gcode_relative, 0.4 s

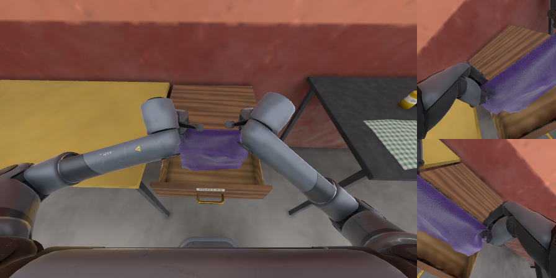R 477 -128 394, -1 -2 -100, 100 -2 -1, 1, tips 17 43 121, 25 59 124, 6 61 124, -13 55 121. L 483 91 383, 0 1 -100, -100 4 0, 0, tips 16 -43 121, 25 -59 125, 6 -59 125, -13 -53 121. Base. Head 0 53. Camera 125 0 822, 61 0 -80, 0 -100 0

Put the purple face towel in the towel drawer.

T1 G91 G1 X-9.8 Y0.2 Z-32.5 A0.0 B0.0 C0.0 S0.0
T2 G91 G1 X-8.9 Y-0.2 Z-32.0
